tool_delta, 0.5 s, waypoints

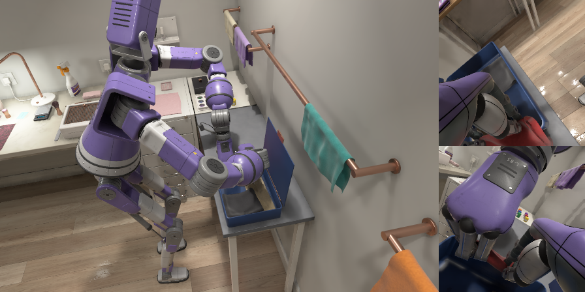R 38 942 980, -14 95 29, -17 -31 94, 0, tips 15 35 125, 21 50 126, 4 50 125, -12 47 122. L -41 943 966, -2 95 30, -17 -30 94, 0, tips 14 -35 125, 22 -49 125, 3 -50 126, -13 -48 122. Base. Camera 1757, -4 65 76, 100 6 0

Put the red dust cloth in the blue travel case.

R499441495495500499499t501510497i499492497m500497499r500500500 L499441495496500500500t502486496i499506498m501504498r500500500
